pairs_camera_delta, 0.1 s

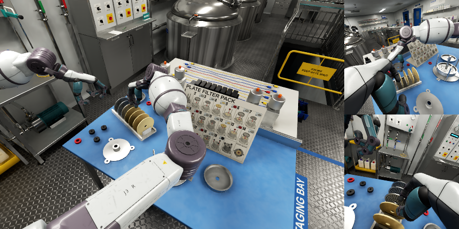R -213 -64 977, -21 82 53, -68 -51 52, 14, tips 22 40 153, 30 75 155, 6 76 154. L -367 -64 821, 22 87 44, -76 43 -48, 26, tips 24 -26 134, 25 -90 136, 8 -54 93. Base. Camera 773, 2 -73 -68

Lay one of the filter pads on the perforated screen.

R: position x=-4 y=+16 z=+10 rotation rx=+0.1 ry=+0.0 rz=+0.0 thumb thumb_x=+0 thumb_y=+0 thumb_z=+0 index index_x=+0 index_y=+1 index_z=+0 middle middle_x=+0 middle_y=+0 middle_z=+0 | L: position x=+0 y=+0 z=+0 grip=+1 thumb thumb_x=+0 thumb_y=+0 thumb_z=+0 index index_x=+0 index_y=+0 index_z=+0 middle middle_x=+0 middle_y=+0 middle_z=+0 | base forward=+0 left=+0 turn_left=+0.0
